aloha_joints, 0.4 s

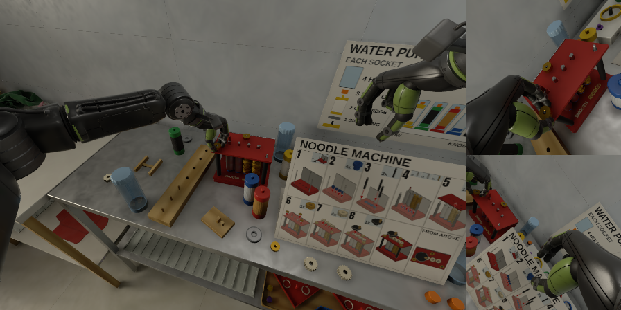R joints 128 68 -95 118 93 -82 42, 423 -260 1181, 0 0 -100, 98 18 0, 34, tips 15 22 125, 24 72 126, 7 71 125, -10 40 66, -22 39 59. L joints 94 30 -97 85 80 -50 23, 588 59 987, 0 -1 -100, -80 60 -1, 18, tips 16 -30 124, 24 -62 125, 6 -63 125, -10 -43 56, -22 -41 51. Torso joints 428. Base. Head 1 43. Camera 105 0 1402, 73 1 -69, 2 -100 0
[1.643, 0.529, -1.694, 1.481, 1.405, -0.869, 0.404, 0.18, 0.016, -0.030, 0.124, 0.024, -0.062, 0.125, 0.006, -0.063, 0.125, -0.010, -0.043, 0.056, -0.022, -0.041, 0.051, 2.242, 1.183, -1.658, 2.067, 1.621, -1.434, 0.734, 0.36, 0.015, 0.022, 0.125, 0.024, 0.072, 0.126, 0.007, 0.071, 0.125, -0.010, 0.040, 0.066, -0.022, 0.039, 0.059, 0.428, 0.000, 0.000, 0.000, 0.019, 0.755]

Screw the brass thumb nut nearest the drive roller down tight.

[1.648, 0.473, -1.702, 1.547, 1.110, -1.072, 1.002, 0.27, 0.016, -0.026, 0.124, 0.024, -0.067, 0.125, 0.006, -0.067, 0.125, -0.009, -0.042, 0.057, -0.022, -0.041, 0.052, 2.239, 1.186, -1.661, 2.073, 1.616, -1.430, 0.736, 0.36, 0.015, 0.022, 0.125, 0.024, 0.072, 0.126, 0.006, 0.072, 0.125, -0.010, 0.040, 0.066, -0.021, 0.039, 0.060, 0.430, 0.000, 0.000, 0.000, 0.020, 0.755]
